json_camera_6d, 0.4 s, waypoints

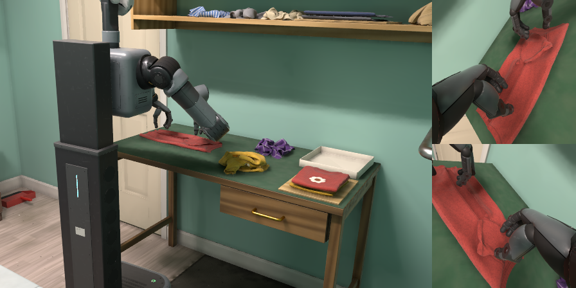R -92 -62 2123, -11 98 16, 18 -14 97, 40, tips 17 19 124, 26 75 125, 6 75 125, -15 75 121. L -280 -95 2218, -13 97 22, -88 -1 -47, 40, tips 17 -19 124, 26 -75 125, 6 -75 125, -15 -75 121. Base. Camera 637, 3 -96 -29
{"right": {"position": [-0.092, -0.062, 2.123], "rotation": [-0.978, -0.135, 0.161, 0.180, -0.139, 0.974], "gripper": 0.040, "thumb": [0.017, 0.019, 0.124], "index": [0.026, 0.075, 0.125], "middle": [0.006, 0.075, 0.125], "ring": [-0.015, 0.075, 0.121]}, "left": {"position": [-0.280, -0.095, 2.218], "rotation": [0.454, 0.253, -0.854, -0.882, -0.007, -0.471], "gripper": 0.040, "thumb": [0.017, -0.019, 0.124], "index": [0.026, -0.075, 0.125], "middle": [0.006, -0.075, 0.125], "ring": [-0.015, -0.075, 0.121]}, "base": [0.000, 0.000, 0.000]}

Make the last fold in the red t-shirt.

{"right": {"position": [-0.040, -0.071, 2.141], "rotation": [-0.970, 0.025, -0.240, -0.238, -0.259, 0.936], "gripper": 0.039, "thumb": [0.017, 0.019, 0.124], "index": [0.026, 0.075, 0.124], "middle": [0.006, 0.075, 0.125], "ring": [-0.015, 0.075, 0.121]}, "left": {"position": [-0.240, -0.087, 2.175], "rotation": [0.157, 0.285, -0.946, -0.986, -0.017, -0.169], "gripper": 0.040, "thumb": [0.017, -0.018, 0.124], "index": [0.026, -0.075, 0.125], "middle": [0.006, -0.075, 0.125], "ring": [-0.015, -0.075, 0.121]}, "base": [0.000, 0.000, 0.000]}
